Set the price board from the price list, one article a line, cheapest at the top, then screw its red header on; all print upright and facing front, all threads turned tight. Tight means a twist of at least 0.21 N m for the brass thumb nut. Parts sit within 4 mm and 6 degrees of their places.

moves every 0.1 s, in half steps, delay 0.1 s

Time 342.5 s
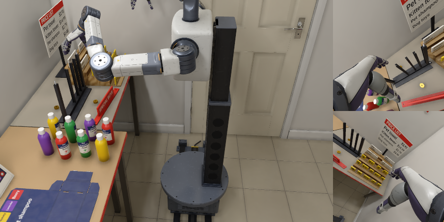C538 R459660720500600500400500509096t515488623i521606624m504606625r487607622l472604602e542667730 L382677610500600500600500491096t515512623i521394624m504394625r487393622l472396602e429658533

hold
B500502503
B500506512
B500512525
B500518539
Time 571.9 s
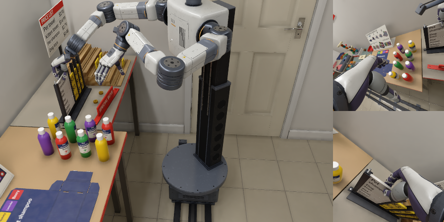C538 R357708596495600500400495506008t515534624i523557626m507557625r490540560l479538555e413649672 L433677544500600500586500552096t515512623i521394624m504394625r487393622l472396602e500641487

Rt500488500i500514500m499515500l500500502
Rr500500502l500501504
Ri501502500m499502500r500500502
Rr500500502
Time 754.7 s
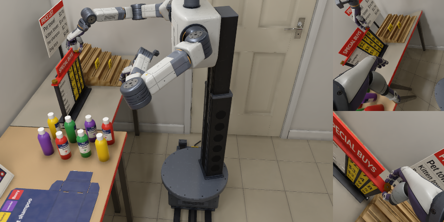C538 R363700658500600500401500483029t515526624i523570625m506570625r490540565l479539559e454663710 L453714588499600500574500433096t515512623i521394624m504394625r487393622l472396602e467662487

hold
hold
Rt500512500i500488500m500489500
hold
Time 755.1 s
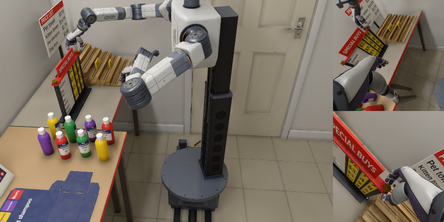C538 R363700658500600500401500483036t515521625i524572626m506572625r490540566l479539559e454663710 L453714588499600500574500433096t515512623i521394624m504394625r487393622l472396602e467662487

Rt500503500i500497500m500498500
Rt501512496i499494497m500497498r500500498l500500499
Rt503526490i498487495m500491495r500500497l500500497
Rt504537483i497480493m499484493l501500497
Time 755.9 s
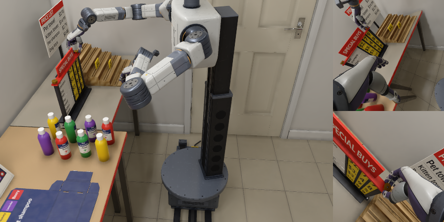C538 R363700658499600500401499484020t516531624i523567626m506564624r490540562l479540555e454663710 L453714588499600500574500433096t515512623i521394624m504394625r487393622l472396602e467662487

Rt503537482l500500498
Rt502535483i498478492m500484493r500501497l500500498
Rt501534484m500485493r500501497l500501498
Rt501533485i498479493m499486494l500501498
hold
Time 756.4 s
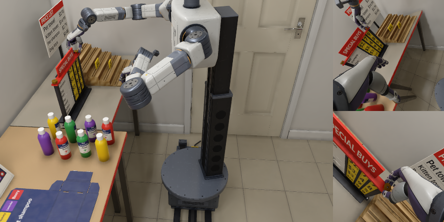C538 R363700658499600500401499484019t517531624i523566626m506564624r490541558l478541552e454663710 L453714588499600500574500433096t515512623i521394624m504394625r487393622l472396602e467662487

R498500500500502498500t500532486i498480493r500501499l500501499
R498500500500516500500t500531487
R499500502500530500500i498481493m501487495r500502499
R499498502500538500500t500530487
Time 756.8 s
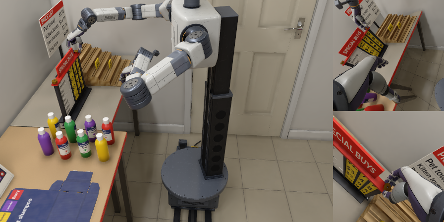C538 R363700658499600500400499490019t515531624i523566626m505564624r490542556l478542551e454663710 L453714587499600500574500433096t515512623i521394624m504394625r487393622l472396602e467662487

R497498505500538498500
R497500505500526500500t502527490i498486496m499488495
Rt504528489i498488496m498487494
R500500506t506529488m498486494
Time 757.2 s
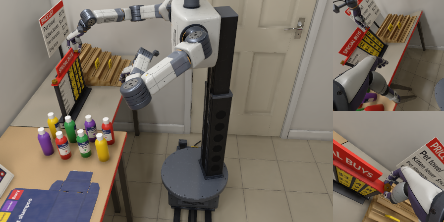C538 R363700658499600500401499511019t511530624i524562625m507565625r490543556l478542551e452665708 L453714587499600500574500433096t515512623i521394624m504394625r487393622l472396602e467662487

Rt506529489i498489496m499487494
Rm500488495
R500500506500508498500
R500500506500524498500e492496492
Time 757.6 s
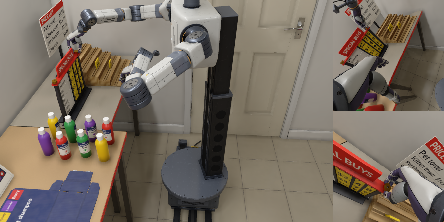C538 R363700658499600500401499512018t512531624i525563625m505563624r490543556l478542551e452665708 L453714587499600500574500433096t515512623i521394624m504394625r487393622l472396602e467662487

R498500509502536500500
R498500509502542500500
R499498511502534500500t506528489i496487495
hold
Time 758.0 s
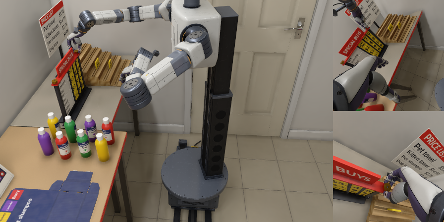C538 R363700658500600500406500534017t513531624i525563625m505563624r490543556l478542551e450665705 L453714587499600500574500433096t515512623i521394624m504394625r487393622l472396602e467662487

hold
R498498509500504500500
hold
Rt505529488i497485495
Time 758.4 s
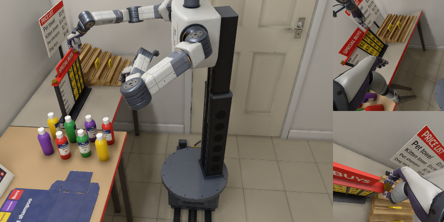C538 R363700658500600500408500538018t514531624i525564625m505563624r490543556l478542551e449665704 L453714587499600500574500433096t515512623i521394624m504394625r487393622l472396602e467662487

hold
R500500508500516500500
R502500508500532500500
R503500505500540500500
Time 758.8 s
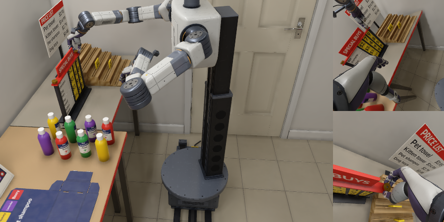C538 R363700658500600500410500544017t514531624i525564625m505563624r490543556l478542551e448665703 L453714587499600500574500433096t515512623i521394624m504394625r487393622l472396602e467662487

R503500505502538500500
R503498505502528500500
hold
hold
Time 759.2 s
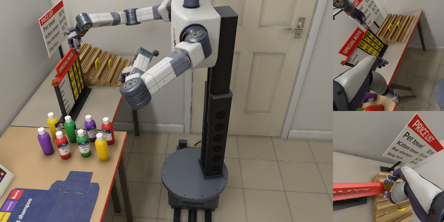C538 R363700658500600500421500562017t514531624i525564625m505563624r490543556l478542551e445666698 L452714587500600500574500433096t515512623i521394624m504394625r487393622l472396602e467662487

hold
R505500505500516500500
R505500505500532500500
R505500505500542498500t506527489e481498472
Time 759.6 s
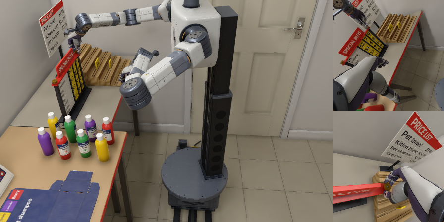C538 R364700658499600500425499566017t513532624i526564625m505563624r490543556l478542551e445667697 L452714587500600500574500433096t515512623i521394624m504394625r487393622l472396602e467662487

R507500504501544498500
R507500504501544498500t510527490
R509500504500540500500t512526490
R509498504500526500500
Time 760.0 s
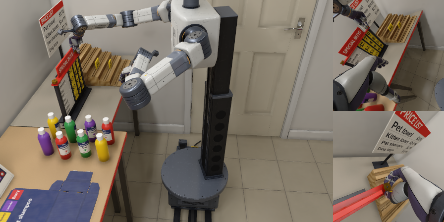C538 R364700658500600500446500584016t509532623i526565626m506563624r490543556l478542551e441667691 L452714587500600500574500433096t515512623i521394624m504394625r487393622l472396602e467662487

Rt509524491i495486495m500490496
R507498502501506498500t509523491m500491496
Rt509522492
Rt509521493i495487496
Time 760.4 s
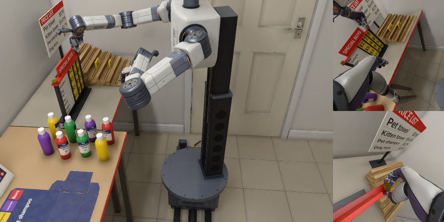C538 R364700658499600500453499588016t508533623i527566626m506563624r490543556l478542551e440667688 L452714587500600500574500433096t515512623i521394624m504394625r487393622l472396602e467662487

Rt509518494i496488496m500493497r500500501l500500501
Rt508506498i498496498m500500499r500498503
Rt507492501i497504500m500507501r500499505l500499504
Rt507487502i497507500m500509501r500498505l501498505
R505500503t505486501i497505499m500509501
Rt501492500m500504500r500500502
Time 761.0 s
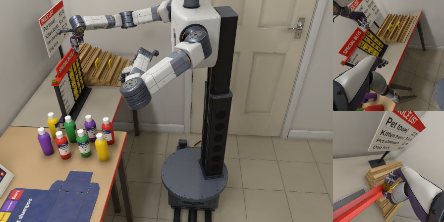C538 R364700658500600500453499589028t514527624i525570626m506569625r490541561l478541555e439667688 L453714588499600500574500433096t515512623i521394624m504394625r487393622l472396602e467662487

Rt500498500i500501500m500501500r500500502l500500502
hold
R498500499r500500502l500500502
R496500499r500500502
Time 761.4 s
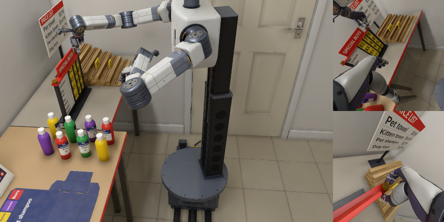C538 R365700658500600500454500589039t515520624i524574625m506574625r490541564l478540558e439667688 L452714588500600500574500433096t515512623i521394624m504394625r487393622l472396602e467662487

R495500497
hold
Rr500500501l501499501
hold
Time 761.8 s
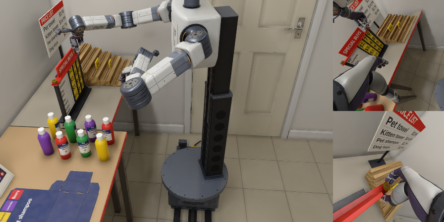C538 R364700658500600500454500589039t515520624i524573625m506574625r490541565l478540559e439667687 L453714588499600500574500433096t515512623i521394624m504394625r487393622l472396602e467662487

R500500500
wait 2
R498472500500494500500t500498500i500502500m500502500
R494440501500486500500
R496412501498474500500
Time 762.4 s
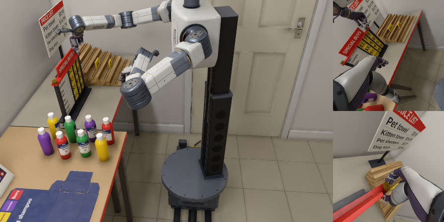C538 R364699658500600501453500588039t515520624i524574625m506574625r490541566l479539560e439666687 L453714588499600500574500433096t515512623i521394624m504394625r487393622l472396602e467662487

R499410496500464500500e500456525
R499426478500458500500
R496452458500458500500
R493480440500458500500
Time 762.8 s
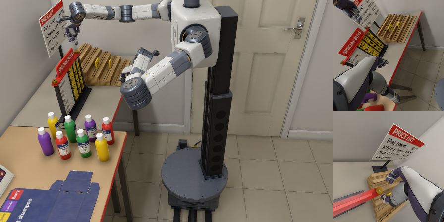C538 R363682656500600500435500576042t515518624i524575625m506576625r490541566l479539560e438659691 L453714588499600500574500433096t515512623i521394624m504394625r487393622l472396602e467662487

R490494428500458500500
R491500424500458500500
R493500423498458500500
R494500425498458500500
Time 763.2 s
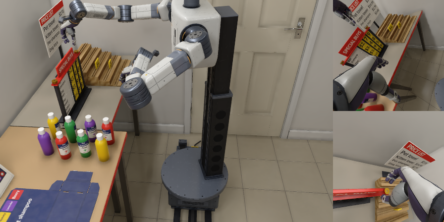C538 R362680643500600500416500554042t515518624i524575625m506576625r490541566l479539560e437658688 L453714587500600500574500433096t515512623i521394624m504394625r487393622l472396602e467662487

R494500425500456500500
R492500426500458500500e487494474
R491500424500458500500e490494476
R491500424498458500500e489496472
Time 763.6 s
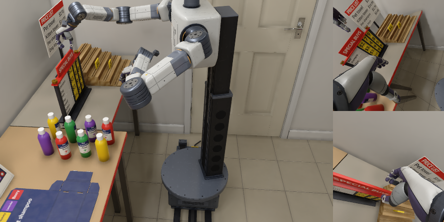C538 R360680628500600500404500527042t515518624i524575625m506576625r490541566l479539560e434658683 L453714588499600500574500433096t515512623i521394624m504394625r487393622l472396602e467662487

R494500425498458500500
R492500428500458500500
R492500426500458500500
R491500424498458500500
